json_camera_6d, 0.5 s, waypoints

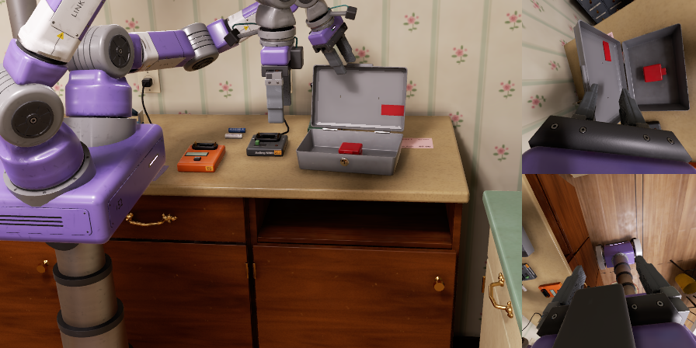R 36 -126 1341, 5 92 40, -16 40 -90, 94. L 216 -284 1821, 50 72 49, -53 70 -48, 40. Camera 1567, -5 -92 -40
{"right": {"position": [0.036, -0.126, 1.341], "rotation": [0.986, 0.019, -0.167, -0.161, 0.399, -0.903], "gripper": 0.094}, "left": {"position": [0.216, -0.284, 1.821], "rotation": [0.686, 0.016, -0.728, -0.530, 0.696, -0.484], "gripper": 0.040}}

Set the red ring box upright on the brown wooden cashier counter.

{"right": {"position": [0.036, -0.126, 1.341], "rotation": [0.986, 0.019, -0.167, -0.161, 0.399, -0.903], "gripper": 0.094}, "left": {"position": [0.219, -0.196, 1.794], "rotation": [0.236, 0.417, -0.878, -0.926, 0.371, -0.072], "gripper": 0.064}}
